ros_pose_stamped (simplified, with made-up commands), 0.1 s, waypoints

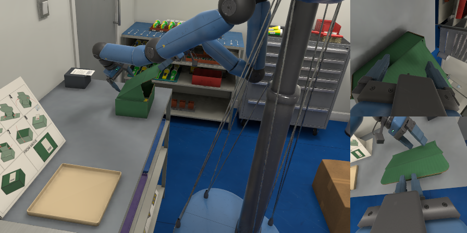R 435 -75 220, 64 33 -69, 26 -94 -21, 16. L 620 -51 115, -22 -55 -81, -31 -75 59, 94. Base. Camera -105 1257 744, 28 -83 -48, -93 -36 7
right_pose: {position: {x: 0.4347, y: -0.0752, z: 0.2197}, orientation: {x: -0.916, y: -0.084, z: -0.362, w: 0.148}}
right_gripper: {position: 0.0162}
left_pose: {position: {x: 0.6198, y: -0.0512, z: 0.1151}, orientation: {x: 0.933, y: -0.184, z: -0.057, w: 0.304}}
left_gripper: {position: 0.0940}
base: {forward: 0.0000, left: 0.0000, turn_left: 0.000}

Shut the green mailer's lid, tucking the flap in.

right_pose: {position: {x: 0.4371, y: -0.0739, z: 0.1677}, orientation: {x: -0.894, y: -0.077, z: -0.413, w: 0.155}}
right_gripper: {position: 0.0164}
left_pose: {position: {x: 0.6203, y: -0.0516, z: 0.1139}, orientation: {x: 0.933, y: -0.184, z: -0.059, w: 0.304}}
left_gripper: {position: 0.0939}
base: {forward: -0.0001, left: -0.0005, turn_left: 0.001}
